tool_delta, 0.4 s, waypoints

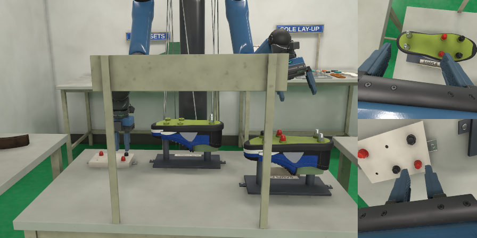R -227 447 1263, 0 100 0, 99 0 -15, 30. L 390 219 1125, 14 77 -63, -98 21 5, 94. Base. Camera 1304, 0 26 97, 100 2 0

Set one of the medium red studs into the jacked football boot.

R501501538500500492500 L500500500 B500500500
